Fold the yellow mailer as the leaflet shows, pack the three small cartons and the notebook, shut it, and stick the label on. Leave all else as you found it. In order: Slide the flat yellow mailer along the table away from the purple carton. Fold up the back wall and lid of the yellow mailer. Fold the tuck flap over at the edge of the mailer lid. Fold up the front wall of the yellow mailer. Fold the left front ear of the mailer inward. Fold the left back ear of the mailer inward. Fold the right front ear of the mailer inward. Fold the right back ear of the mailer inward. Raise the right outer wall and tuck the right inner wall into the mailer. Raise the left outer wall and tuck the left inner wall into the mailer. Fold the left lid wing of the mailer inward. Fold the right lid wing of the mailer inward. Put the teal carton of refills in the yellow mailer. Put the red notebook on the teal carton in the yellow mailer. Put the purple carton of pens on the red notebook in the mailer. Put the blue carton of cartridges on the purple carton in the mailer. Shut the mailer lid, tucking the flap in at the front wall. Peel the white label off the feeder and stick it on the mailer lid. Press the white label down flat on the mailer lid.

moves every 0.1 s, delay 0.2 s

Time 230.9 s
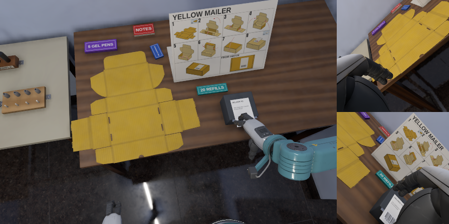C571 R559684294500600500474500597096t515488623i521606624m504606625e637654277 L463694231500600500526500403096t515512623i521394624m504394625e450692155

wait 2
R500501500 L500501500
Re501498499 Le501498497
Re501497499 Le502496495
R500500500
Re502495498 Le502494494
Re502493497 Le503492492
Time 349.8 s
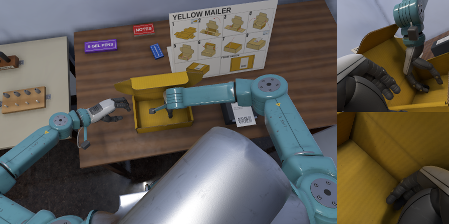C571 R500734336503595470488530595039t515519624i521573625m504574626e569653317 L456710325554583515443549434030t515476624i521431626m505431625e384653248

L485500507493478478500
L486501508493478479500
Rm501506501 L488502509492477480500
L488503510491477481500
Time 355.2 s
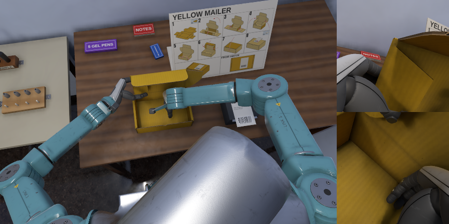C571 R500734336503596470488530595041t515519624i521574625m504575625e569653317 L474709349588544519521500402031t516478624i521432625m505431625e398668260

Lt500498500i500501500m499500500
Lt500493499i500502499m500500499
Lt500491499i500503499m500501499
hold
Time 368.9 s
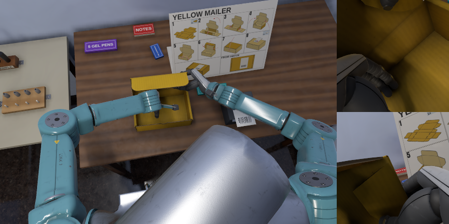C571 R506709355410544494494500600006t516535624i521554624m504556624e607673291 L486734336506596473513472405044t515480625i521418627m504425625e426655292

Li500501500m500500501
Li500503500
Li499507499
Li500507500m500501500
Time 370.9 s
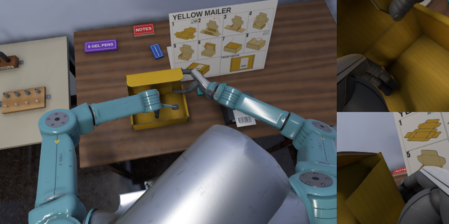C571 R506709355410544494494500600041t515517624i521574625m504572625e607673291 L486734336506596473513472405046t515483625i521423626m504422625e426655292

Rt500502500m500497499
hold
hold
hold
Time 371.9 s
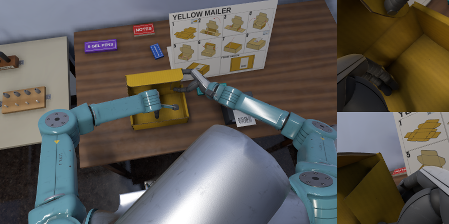C571 R507709355410544494494500600031t515525624i521571625m504570625e607673291 L486733336506596473513472405046t515483625i521423626m504422625e426655292

Ri500501500
hold
R507501501
R515501502m500501500
R523500503t500499500i500501500
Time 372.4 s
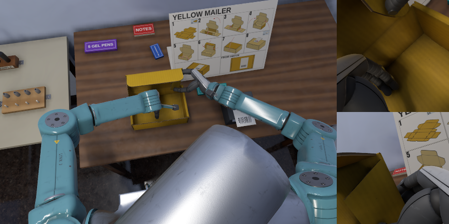C571 R507709355410544494494500600032t515524624i521572625m504570625e607673291 L486734336506596473513472405046t515483625i521423626m504422625e426655292

R527499502t500498500i500502500m500502500
R534499500t500497500i500503500m500503500
R540498499t500494500i500504500m500506500
R544496499t501494500
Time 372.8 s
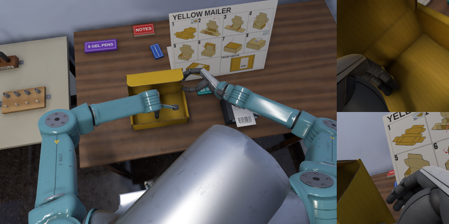C571 R517709355410544494494500600035t514523624i521574625m504571625e613668290 L486734336506596473513472405046t515483625i521423626m504422625e426655292

R544494498
R537493497
R528494497t500499501
R515497499
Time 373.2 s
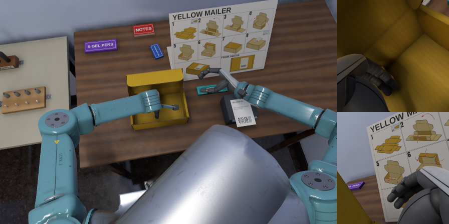C571 R535707354410544495494500600045t515517624i521577625m504577625e624657288 L486734336506596473513472405046t515483625i521423626m504422625e426655292

R506499500
hold
hold
R501502500501500494500t500498500i500501500m500502500 L499497494503500501500
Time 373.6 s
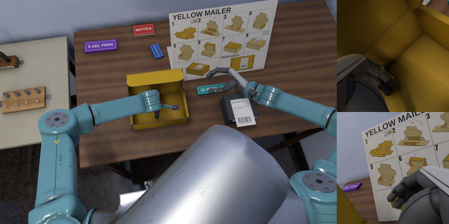C571 R540706354410544494494500600046t515517625i521577625m504577625e628652287 L486734336506596473513472405046t515483625i521423626m504422625e426655292

R502503501502499487500t500495500i500505500m500505500 L497494488505500502500
R502503501503499483500 L493486486506500502500
R502504501503499483500 L490477488505500502500
R503504501503499483500 L491468487
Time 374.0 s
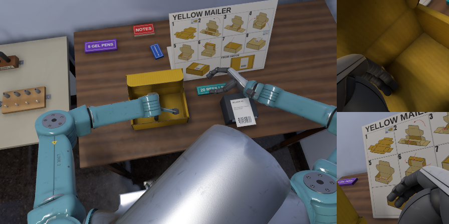C571 R541707354416554494493499600051t515514625i521580625m504580625e628650287 L486732333504597477513477404046t515483625i521423626m504422625e424655291

R504504501503500482500 L494464484e483481499
R503504501503500482500 L497467475e485483499
R502505501503499482500 L500475467e488490497
R502504501503499483500 L502484467e493497497
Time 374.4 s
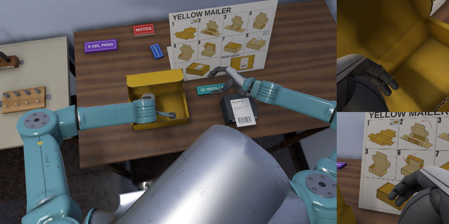C571 R543710354432574497492497600055t515512625i521582625m504582625e628646289 L482718327503598481514481403046t515483625i521423626m504422625e417650290

R502504501503499483500 L503490473e496499498
R502505501503499482500 L502496484
R502505501503499482500 L501499494
R502506501503500482500e490498513
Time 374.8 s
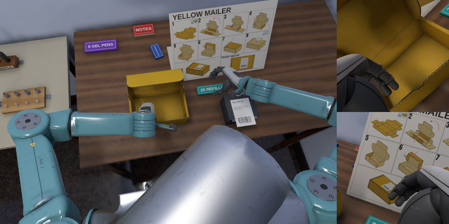C571 R545712355453588499490495599055t515512625i521582625m504582625e627645292 L483712314503598481514481403046t515483625i521423626m504422625e413647289

R502506501503500483500
R502505501503499483500
R502506500502499483500
R502505501502500484500
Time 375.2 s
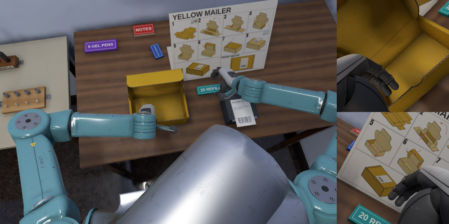C571 R547715356477597503488494599055t515512625i521582625m504582625e623644297 L483712314503598481514481403046t515483625i521423626m504422625e413647289

R501504501502500486500
R500503500502499491500
R500501500
hold
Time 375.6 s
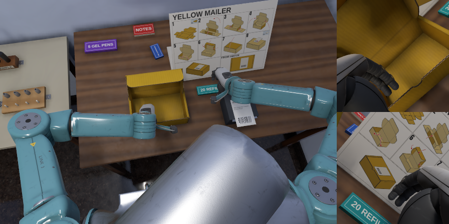C571 R548717356498600505486494599055t515512625i521582625m504582625e617646302 L483712314503598481514481403046t515483625i521423626m504422625e413647289

hold
R500513506498501500500
R500527512496501499500
R500536514496500499500e483512507
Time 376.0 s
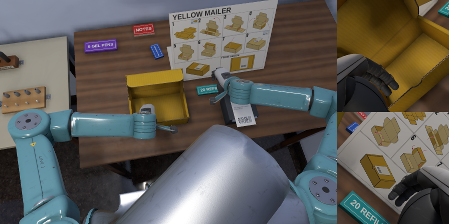C571 R548717356499600506486494599055t515512625i521582625m504582625e617646303 L483712314503598481514481403046t515483625i521423626m504422625e413647289

R500537513497500500500e483513506
R500533509e485513504
R499526505
R499513503
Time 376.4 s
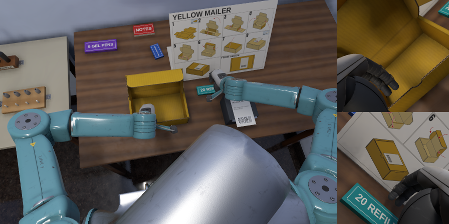C571 R548732361500600500486500599055t515512625i521582625m504582625e611650305 L483712314503598481514481403046t515483625i521423626m504422625e413647289

R500505501
hold
Rm501501500
hold
Rt500506499i500495500m500495500
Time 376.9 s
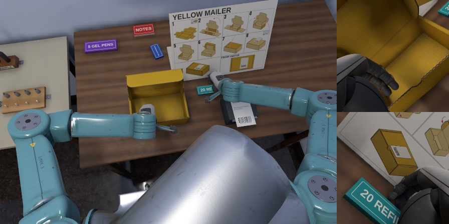C571 R548737363500600500486500599056t515511625i521582625m504582625e608654306 L483712314503598481514481403046t515483625i521423626m504422625e413647289

Rt500506500m500495500
Ri500495500
Rt500504500i500495500m500495500
Rt500504500i500496500
Rt500504500i500495500m500495500
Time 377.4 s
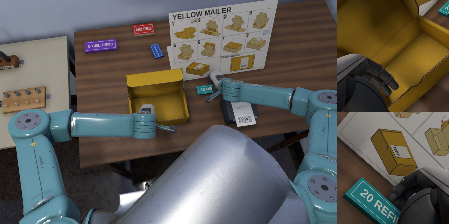C571 R548737362500600500486500599047t515515624i521576625m504576625e608654306 L483712314503598481514481403046t515483625i521423626m504422625e413647289

Rt500505500i500496500m500495500
Ri500496500
Rt500506500i500496500m500495500
Ri500496500m500495500
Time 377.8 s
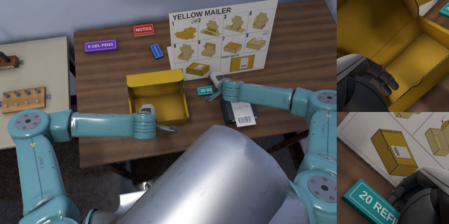C571 R548737362500600500486500599040t515516625i521571625m504571625e608654306 L483712314503598481514481403046t515483625i521423626m504422625e413647289

Rt500502500i500501500m499500500
Rt501507499i500498500m500500499
Rt501512498i500495499m500499499
Rt501514498i500493499m501496499
Ri499493498
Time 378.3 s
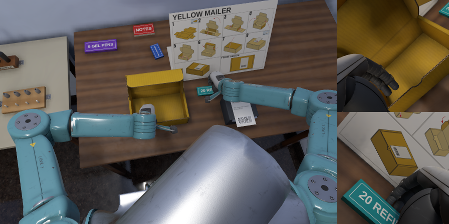C571 R548737362500600500486500599037t515518625i521570625m504570625e608653306 L483712314503598481514481403046t515483625i521423626m504422625e413647289

Rt501513498i499491498m500494499
hold
hold
hold
hold
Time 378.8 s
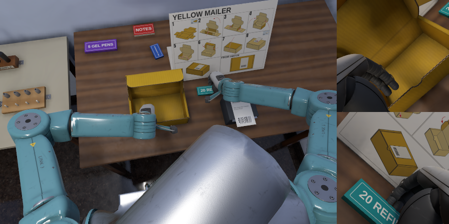C571 R548737363500600500486500599035t515519624i521569625m504569625e608654306 L483712314503598481514481403046t515483625i521423626m504422625e413647289

R500489498 L489497500500500497500
R501477497 L477494499499499493500
R501467494 L466494497498498490500
R500467489 L460498494497499488500
R496469487500498499500 L455503493497499486500e453488450
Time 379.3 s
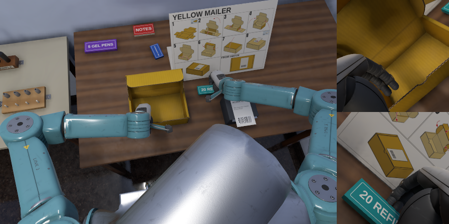C571 R548733362500600500486500599035t515519625i521569625m504569625e609652305 L479711314507598480513479403046t515483625i521423626m504422625e407646285

R491471487501495497500 L453509493498499486500
R487472483501493496500e502487504 L455514497500499486500
R483474476502491496500t500513497i500492498e500488504 L458517502502499487500
R480478467503491496500e499494503 L466516505504499489500
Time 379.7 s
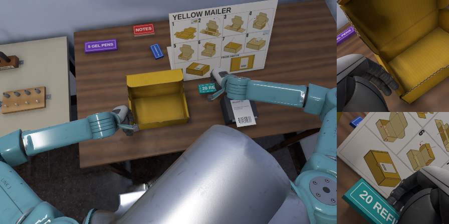C571 R547720357502600501483499599035t515519625i521569625m504569625e614646305 L461712311525594477510473404046t515483625i521423626m504422625e388642266

R477481460504492497500e494500504 L477513506504499493500
R472486457503495498500e486506508 L488508504503499496500
R468491458502498499500e476512512
R462496462501500500500e465517515 L499501500500500500500
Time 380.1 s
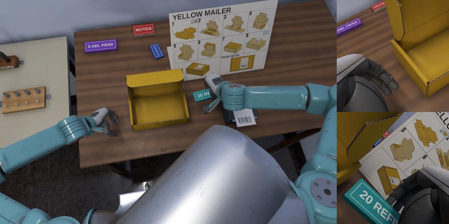C571 R539710344506600506471496596035t515519624i521569625m504569625e613643306 L448718313540590481508476403046t515483625i521423626m504422625e381640252

R458498467500502501500e456519516
R454499473499504502500e449519514
R451501478497506503500e445519511
R449502484496507503500e444517506
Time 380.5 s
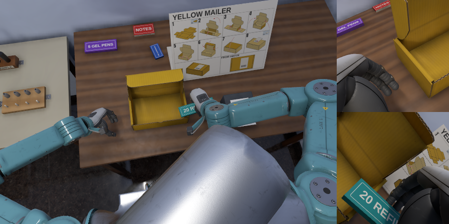C571 R523707329506599509471494595035t515519624i521568625m504569625e600650312 L447719313541589482508476403046t515483625i521423626m504422625e381641252

R449502489496507503500e446515502
R454503496496506503500e454511499
R463505504497505503500e465508498
R474510517498504502500e480503498
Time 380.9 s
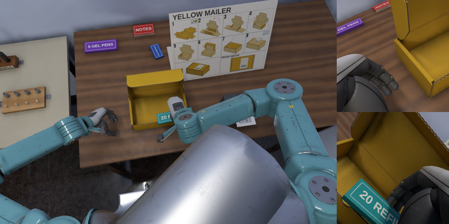C571 R502708322503600504480497598035t515519624i521568625m504569625e577657315 L447719314541589482508477403046t515483625i521423626m504422625e381640252

R484515527e490501499
R491520533500500501500e497501499
R495525533e499504498
R497531524e498508495
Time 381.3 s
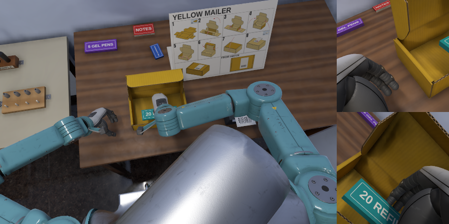C571 R490712328501600500486500599035t515519624i521568625m504569625e566659315 L447718314541589482508477403046t515483625i521423626m504422625e381640252

R499536512e497513493
R500537504e497515491
R500534503e496514491
R501527501e496510493
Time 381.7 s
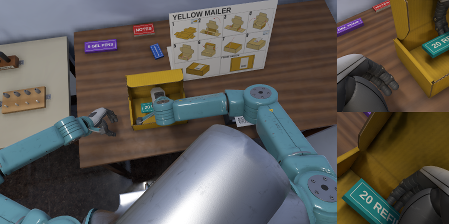C571 R489724337501600500485500599035t515519624i521568625m504569625e564662313 L447719313541589482508476403046t515483625i521423626m504422625e381641252

R501518500 L500500500
R500509500
hold
hold
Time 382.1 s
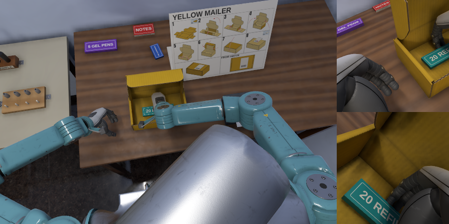C571 R489736338500600500485500599035t515519624i521568625m504569625e563666310 L447719313541589482508476403046t515483625i521423626m504422625e381641252

hold
Rt500507499i500496499m500497499
Rt501500500i500499500m500499500
Rt500499500i500501500m500501500
Rt500499500i500502500m500502500
Rt500499500i500503500m500503500
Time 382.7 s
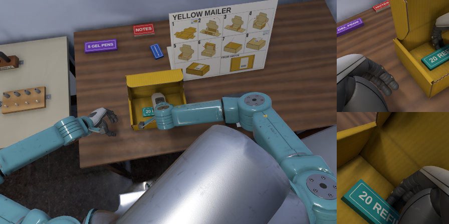C571 R489736338500600500485500599037t515517624i521569625m504569625e563667310 L447719313541589482508477403046t515483625i521423626m504422625e381641252

Rt500498500i500504500m500504500
Rt500495500i500510500m500510500
Rt500494500i500511500m500511500
Rt500496500i500510500m500510500
Rt500501500
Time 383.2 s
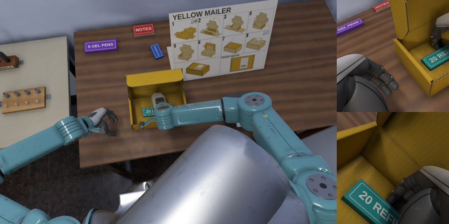C571 R489736338500600500485500599045t515514624i521573625m504574625e563667310 L447719313541589482508477403046t515483625i521423626m504422625e381641252

Rt500504500i500499500
Ri500499500m500502500
Rt501507500i500496500m500498500
R500500500t501511499i500494500m500496500
